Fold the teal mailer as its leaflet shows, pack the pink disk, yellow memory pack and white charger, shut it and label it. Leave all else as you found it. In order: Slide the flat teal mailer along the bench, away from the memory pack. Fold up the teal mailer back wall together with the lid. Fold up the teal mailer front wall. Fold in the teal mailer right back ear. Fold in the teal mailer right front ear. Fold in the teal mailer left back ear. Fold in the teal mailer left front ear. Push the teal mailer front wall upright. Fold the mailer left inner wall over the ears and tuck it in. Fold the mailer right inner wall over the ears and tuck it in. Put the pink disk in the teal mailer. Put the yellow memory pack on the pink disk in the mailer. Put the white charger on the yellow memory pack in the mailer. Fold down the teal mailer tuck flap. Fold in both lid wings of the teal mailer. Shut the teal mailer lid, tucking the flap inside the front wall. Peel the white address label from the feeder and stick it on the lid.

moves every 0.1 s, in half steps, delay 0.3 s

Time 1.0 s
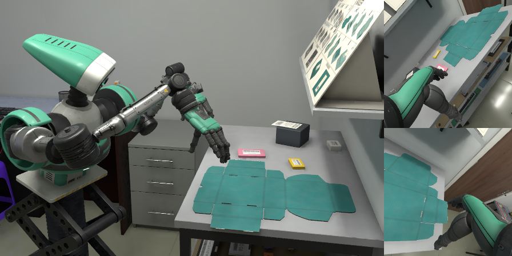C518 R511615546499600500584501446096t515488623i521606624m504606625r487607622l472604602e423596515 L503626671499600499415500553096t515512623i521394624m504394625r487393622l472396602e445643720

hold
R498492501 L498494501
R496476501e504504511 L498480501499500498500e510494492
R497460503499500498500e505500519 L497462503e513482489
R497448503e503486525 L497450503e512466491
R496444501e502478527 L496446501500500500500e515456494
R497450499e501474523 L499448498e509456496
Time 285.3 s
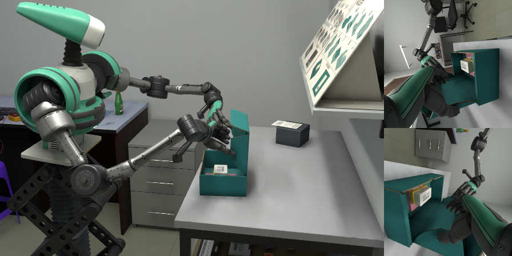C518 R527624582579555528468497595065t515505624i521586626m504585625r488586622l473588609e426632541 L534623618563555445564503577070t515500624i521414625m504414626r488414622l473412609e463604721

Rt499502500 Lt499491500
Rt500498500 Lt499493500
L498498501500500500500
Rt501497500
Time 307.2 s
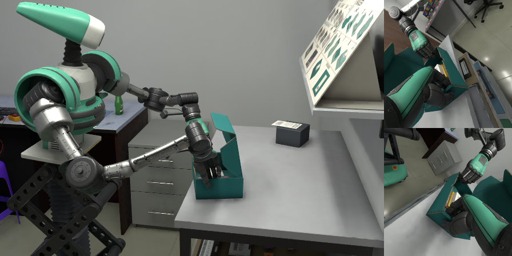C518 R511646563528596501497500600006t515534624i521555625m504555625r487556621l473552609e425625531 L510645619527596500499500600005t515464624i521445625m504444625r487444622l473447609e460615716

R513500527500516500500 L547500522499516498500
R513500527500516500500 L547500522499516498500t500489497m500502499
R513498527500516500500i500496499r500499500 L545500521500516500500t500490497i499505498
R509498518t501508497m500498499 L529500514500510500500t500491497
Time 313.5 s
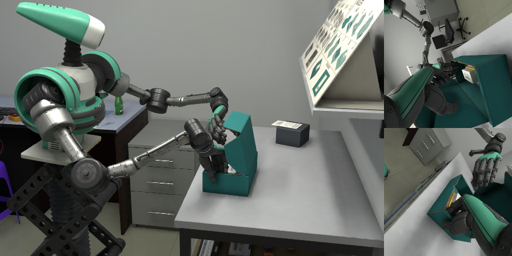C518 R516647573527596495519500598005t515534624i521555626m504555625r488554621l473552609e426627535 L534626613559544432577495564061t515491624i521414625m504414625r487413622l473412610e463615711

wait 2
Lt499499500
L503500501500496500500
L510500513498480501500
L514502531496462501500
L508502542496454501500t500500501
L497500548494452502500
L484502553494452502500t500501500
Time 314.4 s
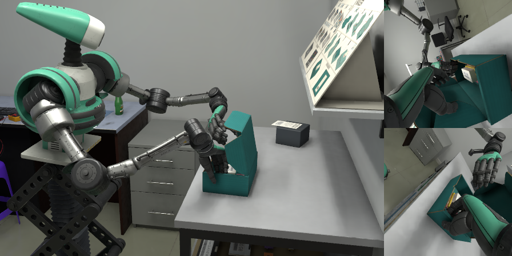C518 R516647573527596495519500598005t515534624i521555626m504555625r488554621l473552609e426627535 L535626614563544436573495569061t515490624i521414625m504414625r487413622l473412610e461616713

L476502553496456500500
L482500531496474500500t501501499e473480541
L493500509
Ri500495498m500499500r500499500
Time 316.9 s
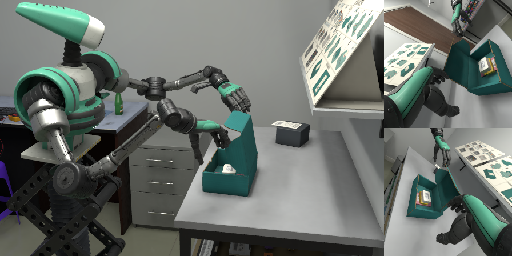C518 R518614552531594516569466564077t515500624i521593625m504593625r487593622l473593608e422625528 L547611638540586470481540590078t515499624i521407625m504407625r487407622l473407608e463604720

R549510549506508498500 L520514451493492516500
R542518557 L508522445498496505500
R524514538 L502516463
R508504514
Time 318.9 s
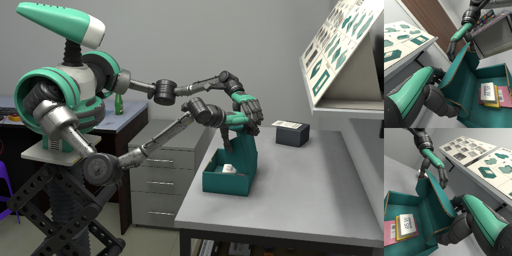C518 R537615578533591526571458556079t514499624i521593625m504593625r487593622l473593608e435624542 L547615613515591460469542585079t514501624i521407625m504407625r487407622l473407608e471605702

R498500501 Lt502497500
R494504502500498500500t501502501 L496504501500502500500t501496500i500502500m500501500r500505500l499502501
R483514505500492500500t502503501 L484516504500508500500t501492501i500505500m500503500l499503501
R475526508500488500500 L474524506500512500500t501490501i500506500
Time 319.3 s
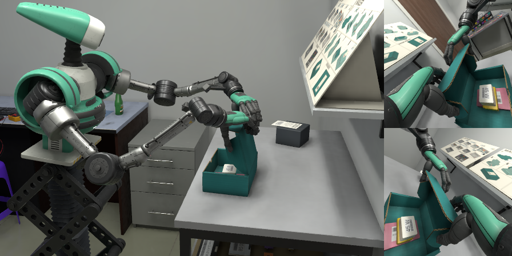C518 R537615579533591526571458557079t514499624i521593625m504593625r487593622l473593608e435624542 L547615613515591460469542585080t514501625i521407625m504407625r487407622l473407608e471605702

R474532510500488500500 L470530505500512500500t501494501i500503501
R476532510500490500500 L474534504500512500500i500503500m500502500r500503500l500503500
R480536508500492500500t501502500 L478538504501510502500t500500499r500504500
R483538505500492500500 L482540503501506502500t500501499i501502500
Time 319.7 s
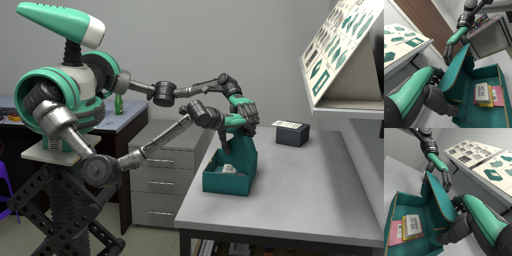C518 R533619580531591528567458561078t515500625i521593625m504593625r487593622l473593608e432627541 L543619613512591460474542587072t515496625i520410625m504409625r487411622l472410609e469608704

R486540503 L484542502500504500500
R491534504501498502500 L488536503t500501500
R494518502 L494520500500502500500i501502500
Rt500502500 L497510499m500499500
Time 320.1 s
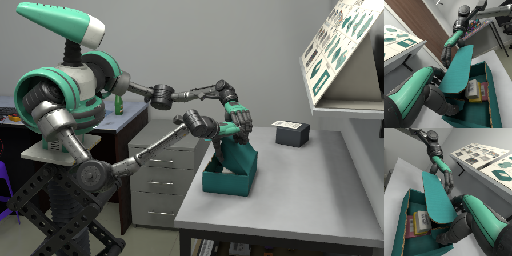C518 R529627582530591530563458565077t516501625i521593625m504593625r487593622l473593608e427631541 L538626614510591459479542588072t514497624i520409625m504411625r487415622l472413609e467612706

Li501502500
Lt501499500
R502500499 L502498506t501493501i500505501m500501500
R500500494 L507484523t501492501m500502500
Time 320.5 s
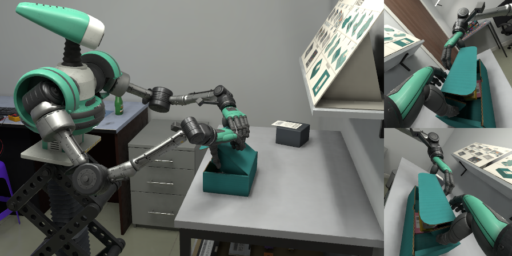C518 R527630582529591530563458565079t516500624i521594625m504593625r487593622l473593608e426632541 L537630615510590458481543588075t514499624i521408625m504410625r487415622l472413609e466613707

R500500489t499502500 L507466534503496501500t501492501i500507501m500503500r500501500l500501500
R499500492i500497501 L498452533506488504500i500506500e501470534
L486446525510476509500t501495500m500502500r500502500l500502500
Ri500495501 L475444518516464513500t501495500i500503500m500503500r500503500l500503500
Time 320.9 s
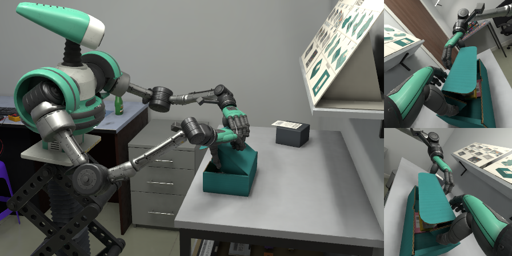C518 R527630581529591531563458565079t516501624i521596625m504593625r487593622l473593608e426632541 L538628618509591459480542588068t514495625i521411626m504411625r487415622l472413609e466612709

L467444509518458514500t500503499i500501500m500501500r500501500
R499502498i501494501 L466452496519454516500t500499499i500504500m500505500r500502500
Ri501493501 L469466482517452517500t500498499m500505500
L480484476513464512500t500496500
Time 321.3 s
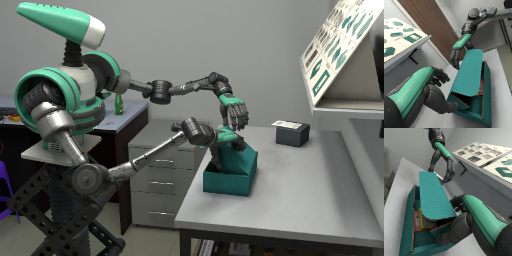C518 R527630580529591531563458565079t515501624i521596625m504593625r487593622l473593608e426632540 L535618623510594467463534586060t515489625i521416625m504413625r487417622l473415609e465605715

Ri500492501 Lt501486499i500507499m500503499
Rt500500501 Lt500499500i501500500m500501500
Ri500492501 Li500499500
R500500500500500500500i500492500 L500500500500500500500
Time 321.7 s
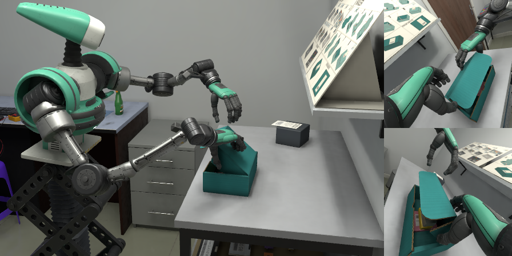C518 R527630580529591531563458565079t515501624i521596625m504593625r487593622l473593608e425632540 L529610621508598483434518573053t515487624i521420625m504419625r487419622l473417609e469598714

R500500500t500501500
Ri500493500
hold
Rt500502500 L498498501
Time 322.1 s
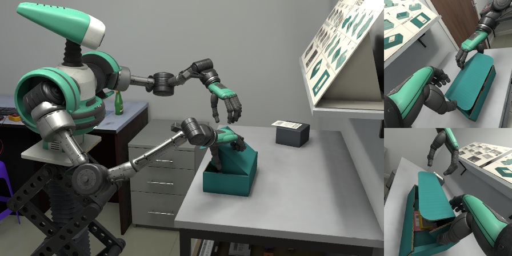C518 R528630580529591531563458565078t515500625i521593625m504593625r487593622l473593608e425632540 L529611621508598483434518573051t515486624i521420625m504420625r487419622l473417609e469598714

L497498497501496502500
R497500499i501495501 L482502464511472511500
R496500500498498501500t501502500 L468508429523444519500
Ri501496501 L470510424524440516500
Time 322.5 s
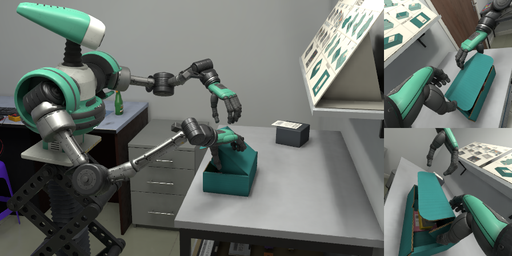C518 R528630580529591531563458565078t515500625i521592625m504593625r487593622l473593608e426632541 L529611621508598483433518572052t515486624i521420625m504420625r487419622l473417609e469598714

L481514441518454512500
L493524466509476507500
R499500503 L502532484503492503500
L504524494
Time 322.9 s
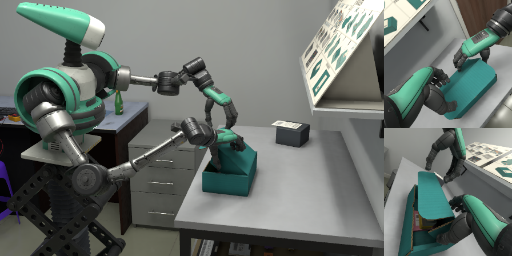C518 R527630580529591530563458566078t515500624i521593626m504593625r487593622l473593608e426632540 L523613607499600499410499543052t515486624i521420625m504420625r487419622l473417609e476593695

Rt500502500i500496500
hold
hold
R494486485 L501510502496500489500
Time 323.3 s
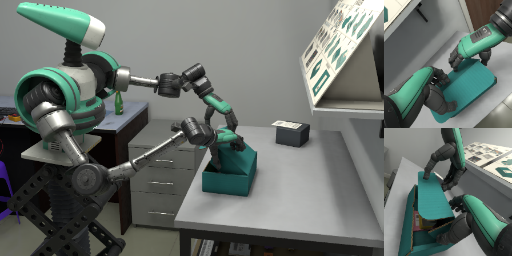C518 R527630580529591530563458566077t515500624i521592626m504593625r487593622l473593608e425632540 L524618605497600501408497539052t515486624i521420625m504420625r487419622l473417609e477594692

R488470464 L503520501492500480500
R478460440498502501500i500498501 L502524499490500480500
R472460423497504503500t500499500i500503500 L506524498492500484500
R461464412495504504500i500504500 L507526497496500489500
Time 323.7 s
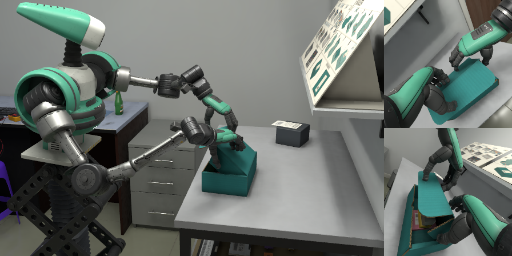C518 R526629578528591530563458566075t515501624i521590625m504593625r487593622l473593608e425632540 L524619605503600499408503539052t515487624i521420625m504420625r487419622l473417609e476595693

R451468409494504507500 L509526496497500493500
R437480417494506507500t500499500 L511524496498500494500e498506505
R425494429494506507500 L512520497i501501500
R415504441495506509500 L508512499499500498500t501497501
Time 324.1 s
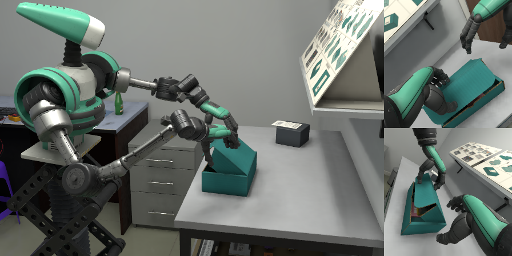C518 R517620558527593526566462565077t515501624i521593626m504593625r487593622l473593608e420627529 L526624604514599494409516539054t515488624i521419625m504420625r487419622l473417609e474600697

R410508445495506509500 Lt501496501
R407512449495506509500 L500504500
R407514449493506509500e421508486 Lt501495500
R407514449493504509500e425510495
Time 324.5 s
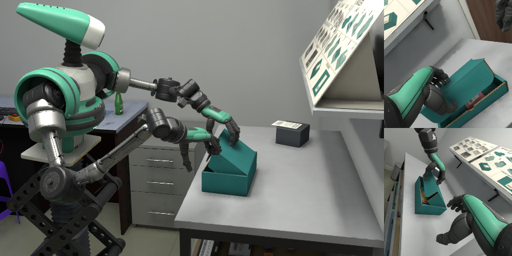C518 R500620544524595521571468563078t515500624i521593626m504593625r487593622l473593608e405628521 L528627604516598493410518539054t515489625i522420625m504420625r487419622l473417609e474601698

R407514449495504509500
R407512449495506509500 Li499501500
R414512450495506509500 Lt501496499
R445508470496504506500
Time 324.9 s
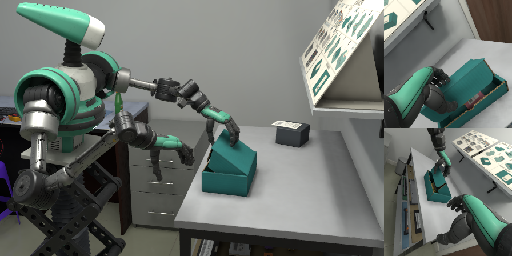C518 R479622533520597516575475561078t515500624i521593626m504593625r487593622l473593608e388630520 L528627604516598493410518539053t515488625i522420625m504420625r487419622l473417609e474601698

R481504490 Lt501496499
Lt501496500
hold
Lt501495500
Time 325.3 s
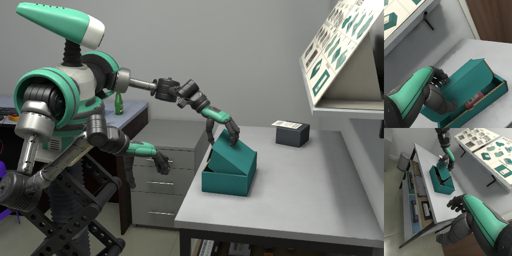C518 R466624526517598512577479560078t515500624i521593626m504593625r487593622l473593608e379632521 L527627604516598493410518539053t515487624i521419625m504419625r487419622l473417609e474601698

Li500501501
L503508501
L503516501
L499524503499502496500
L491530504492502486500i501502500
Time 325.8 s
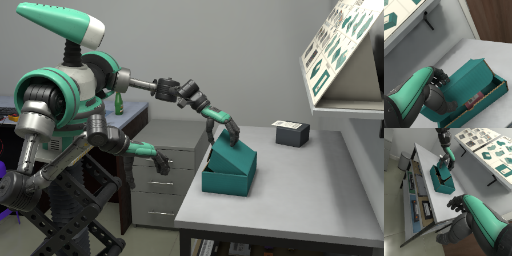C518 R467624526516598512578480560078t515500624i521593626m504593625r487593622l473593608e379632521 L528627604517598493410518539053t515487624i521419626m504419625r487419622l473417609e474601698

L485532506489500478500
L483532507489500477500t500494500i501502499
L486524503490500480500i500503499m500502500
L492514501
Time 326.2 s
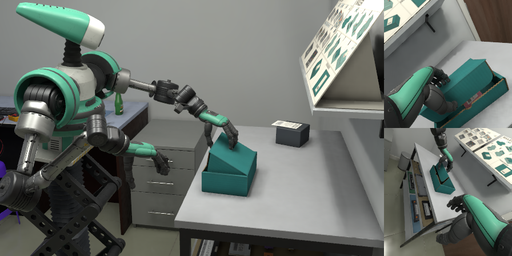C518 R467624526516598512578480560078t515500624i521593626m504593625r487593622l473593608e379632521 L526631604524596489412526539054t516487624i521419626m504419625r487419622l473417609e472604701

Li500504500m500504500
Lt500496500i500504500
Li500505500m500505500
L500502500505500507500
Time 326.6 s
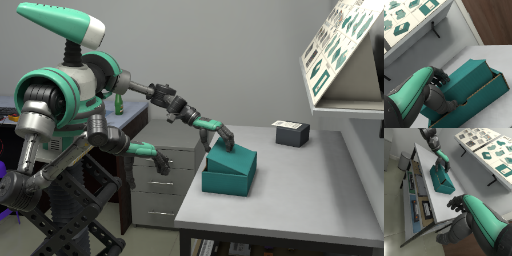C518 R467624526516598512578480560078t515500624i521593626m504593625r487593622l473593608e379632521 L525634605535592484416539537053t515486625i521418625m504417626r487419622l473417609e469609705

L499498498509500518500m500505499
L497498499512500525500t500497500m500506499
L495500498514502529500
L494504500513502527500t499497499i499503499m500506499e515478479
L494506500511500523500t499500499
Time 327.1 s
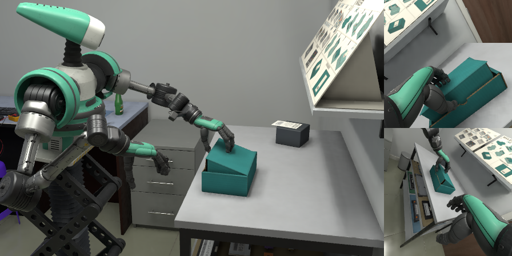C518 R467624526516598512578480560078t515500624i521593626m504593625r487593622l473593608e379632521 L524634605525596489412527539051t515486625i521420625m504418626r487419622l473417609e471607703

L496512501509500518500t500503500
L496516501506500515500i500498500
L496520501504500511500i501497501
L496520501504500509500t500501500m500502500
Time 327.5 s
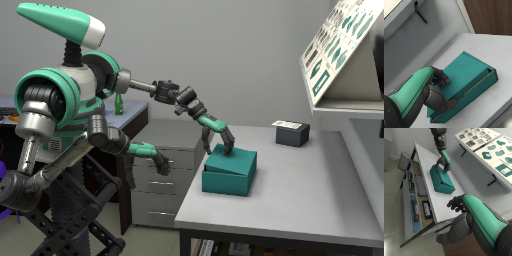C518 R467624526516598512578480560078t515500624i521593626m504593625r487593622l473593608e379632521 L522636605508600497409508541047t515484624i520423625m504421625r487419622l473417609e473603698

L498518501503500507500m501501500
Li500499500m501499500
Lm500498500
Lm500497501
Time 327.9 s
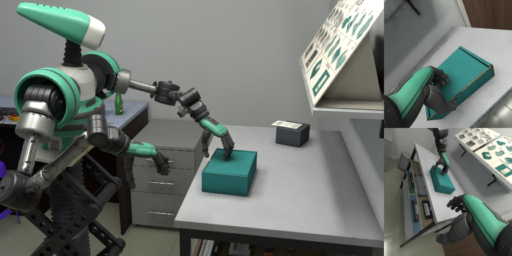C518 R467624526516598512578480560078t515500624i521593626m504593625r487593622l473593608e379632521 L522639605501600499409502541050t515486624i521420625m504423625r487419622l473417609e473604697

Lm500497501
L500494500m500496501
L500472500
L498456516500504500500
L488458546499508498500
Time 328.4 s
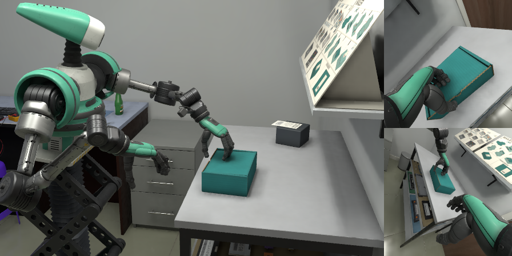C518 R467624526516598512578480560078t515500624i521593626m504593625r487593622l473593608e379632521 L521639605500600499409501541051t515487624i521419625m504421625r487419622l473417609e473604697

L481470578499514496500m500501500
L475484600496518495500e458488611
L471490612496520495500
R500500500 L470492615496520495500
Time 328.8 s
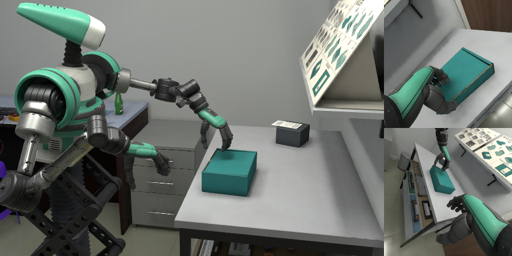C518 R467624526516598512578479560078t515500624i521593626m504593625r487593622l473593608e379632521 L519631614502600499411502546052t515487624i521419625m504419625r487419622l473417609e471602706

L471492612496522495500
L471490612494522496500
L471490612494520496500
L472492614496520495500
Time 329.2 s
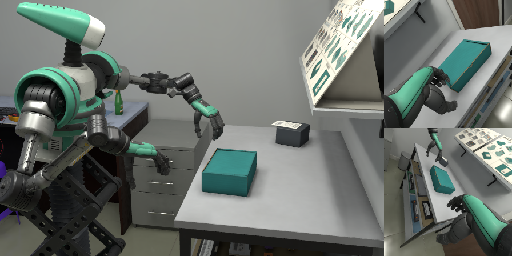C518 R467624526516598512578479560078t515500624i521593626m504593625r487593622l473593608e379632521 L513629638506600495419508559052t515486624i521419625m504420625r487419622l473417609e456597732

L474492613496522495500
L474492613496522495500
L474492613494520496500
L476490615494520496500e402442519
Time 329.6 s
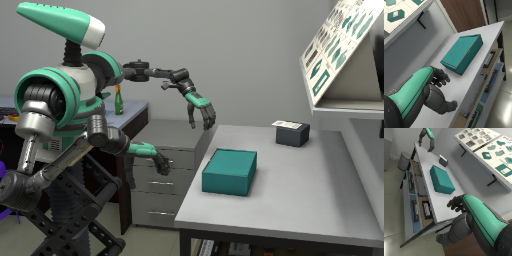C518 R467624526516598512578479560078t515500624i521593626m504593625r487593622l473593608e379632521 L507627663508599490430513570052t515486624i521419625m504420625r487419622l473417609e433585750

L476492615496520495500e415458508
L476490615496520495500
L482494591497516497500
L492494546
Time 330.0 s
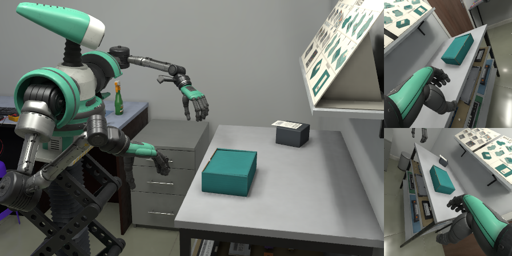C518 R467624526516598512578479560078t515500624i521593626m504593625r487593622l473593608e379632521 L502625684511598485441518579052t515486624i521419625m504420625r487419622l473417609e416574754

hold
hold
hold
B501503500
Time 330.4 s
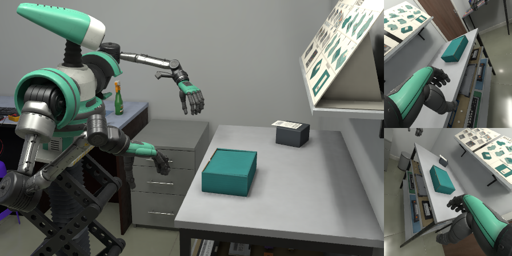C518 R467624526516598512578480560078t515500624i521593626m504593625r487593622l473593608e379632521 L498624698512598482449521583052t515486624i521419625m504420625r487419622l473417609e405570754

B503512500
B506524499
L505504507498500501500 B509536498
B511547497
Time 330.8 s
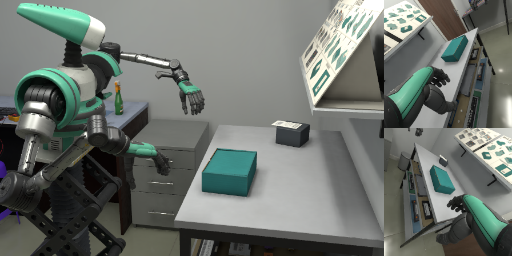C518 R467624526517598512578479560078t515500624i521593626m504593625r487593622l473593608e379632521 L498623699511598483449521583052t515486624i521419625m504420625r487419622l473417609e405570755

L504504509 B513554497
B514559497
B514560498
B514559498
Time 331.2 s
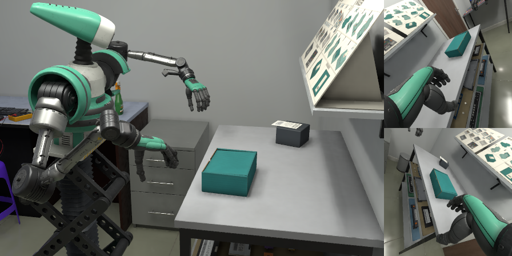C518 R475624545516598512578479559078t515500624i521593626m504593625r487593622l473593608e387632541 L508624717511598482449521584052t515486624i521419625m504420625r487419622l473417609e415570774

B513555497
B512549497
B510539498
B507528499
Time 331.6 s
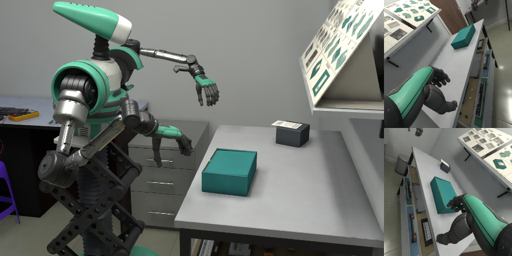C518 R485624569516598512578480559078t515500624i521593626m504593625r487593622l473593608e397632565 L519624741511598482450521584052t515486624i521419625m504420625r487419622l473417609e426570798

B503516499
hold
hold
hold
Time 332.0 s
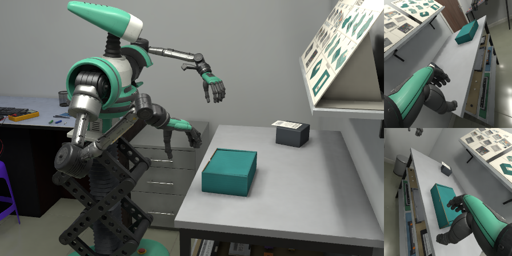C518 R491624581516598511579480558078t515500624i521593626m504593625r487593622l473593608e402632577 L526624753510598481450521584052t515486624i521419625m504420625r487419622l473417609e433570810

hold
hold
hold
hold
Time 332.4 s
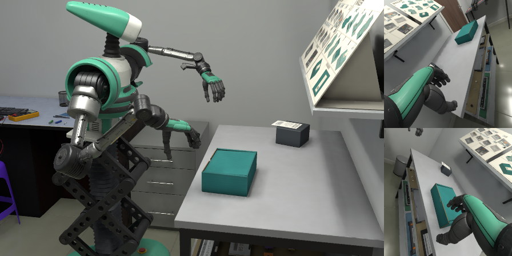C518 R490624579517598512579479558078t515500624i521593626m504593625r487593622l473593608e402632577 L525623751511598482450521584052t515486624i521419625m504420625r487419622l473417609e432570810

hold
hold
hold
Lt500501500i500499500
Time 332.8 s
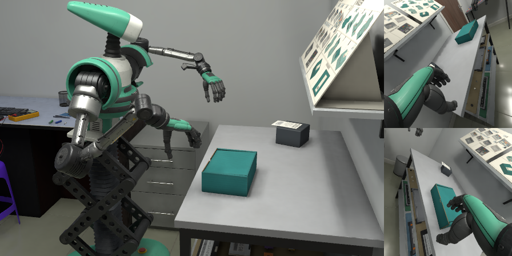C518 R490624580517598512579480558078t515500624i521593626m504593625r487593622l473593608e402632577 L525624752511598482450521584052t515486624i521419625m504420625r487419622l473417609e432570810

Lt500506501i499494501m500508497r500505498l500501500
Lt500514501i497485501m500523483r500520489l502515499
Lt500521499i495480499m501533464r502538468l505537486
Lt500520498i495482498m502525458r503535454l506542465
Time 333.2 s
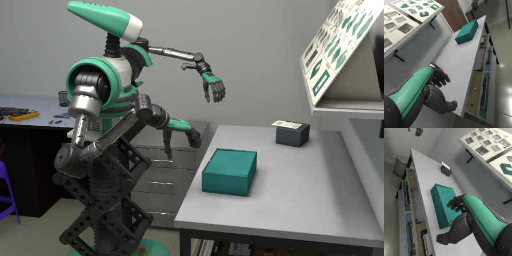C518 R490624580517598512579480558078t515500624i521593626m504593625r487593622l473593608e402632577 L525624752511598482450521584053t515488625i521418626m504421625r487420622l473417609e432570810

Lm502514470r502519457l505528455
Lm501504487l501508467
Lm500502493l500501486
Li500499500r500500498l501500498
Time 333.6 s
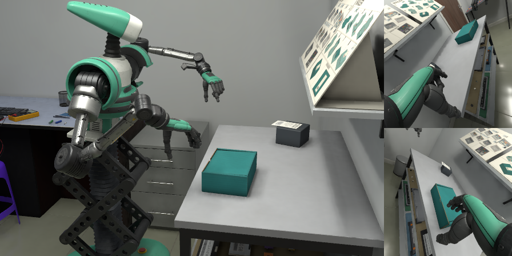C518 R490624580517598512579480558078t515500624i521593626m504593625r487593622l473593608e402632577 L525624752511598482450521584069t515509624i516397624m506454586r490459583l478458586e432570810

Lm500500496r500500499l501500498
L507498495499502498500l501500498
L518498485498504494500
L532498468496506491500l500500498e534508499
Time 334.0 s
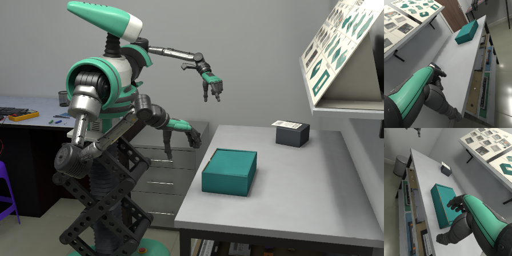C518 R490624580517598512579480558078t515500624i521593626m504593625r487593622l473593608e402632577 L525624752511598482450521584072t515512623i515394624m506456575r490460567l479462563e432570810

L547496451495508487500e552512497
L559494436490508485500e566524493
L567492424484508481500e570540492
L572492416479506478500
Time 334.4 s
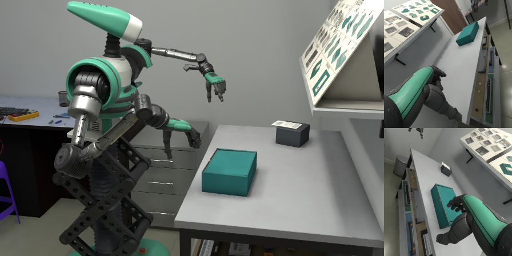C518 R490624580517598512579480558078t515500624i521593626m504593625r487593622l473593608e402632577 L532623745516596479456526586072t515512623i515394624m506456574r490460566l479461560e440572810

L574488411474502478500
L573490413468496478500e564580473
L572490422462490480500e551594467
L572498442460484486500e537598464
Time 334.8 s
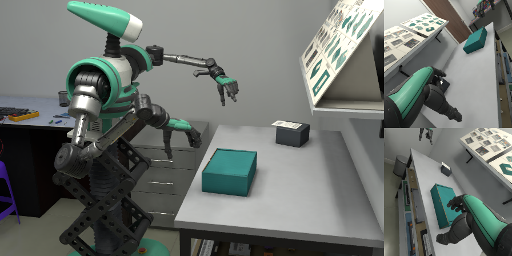C518 R490624580517598512579480558078t515500624i521593626m504593625r487593622l473593608e402632577 L548621727528589464464544582072t515512623i515394624m506456574r490460566l479461560e456583806

L570500464461478489500e525596460
L563512486463472493500e509596458
L555522504466470496500e495588459
L548530518470470501500e487578462
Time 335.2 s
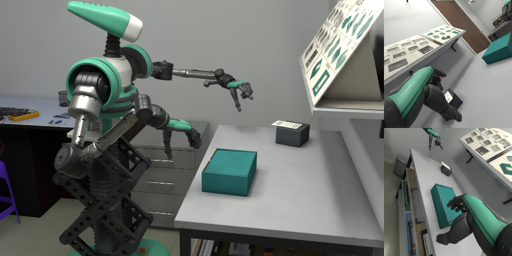C518 R490624580517598512579480558078t515500624i521593626m504593625r487593622l473593608e402632577 L564620713542573446463568563072t515512623i515394624m506456574r490460566l479461560e465604799

L538532526475472503500
L527530526482478503500
L516522519490486502500
L506512510494492502500
